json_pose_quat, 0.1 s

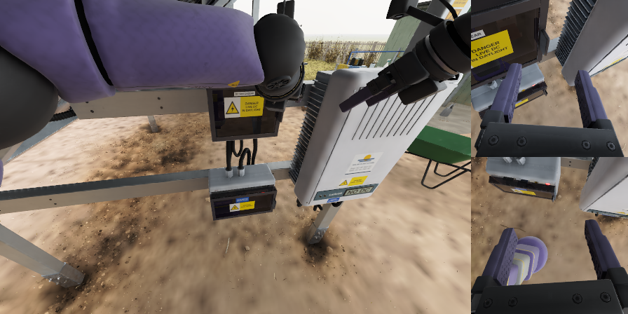R 363 -302 1463, 62 18 -77, 27 -96 0, 68. L 430 -172 1462, 75 -47 -46, -53 -85 0, 54. Camera 105 -17 1557, 79 -13 -60, -16 -99 0
{"right": {"position": [0.363, -0.302, 1.463], "rotation": [0.048, -0.931, -0.129, -0.338], "gripper": 0.068}, "left": {"position": [0.430, -0.172, 1.462], "rotation": [0.142, 0.822, -0.235, 0.499], "gripper": 0.054}}

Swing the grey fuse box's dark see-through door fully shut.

{"right": {"position": [0.364, -0.303, 1.462], "rotation": [0.049, -0.931, -0.128, -0.337]}, "left": {"position": [0.419, -0.170, 1.465], "rotation": [0.141, 0.823, -0.235, 0.497], "gripper": 0.068}}
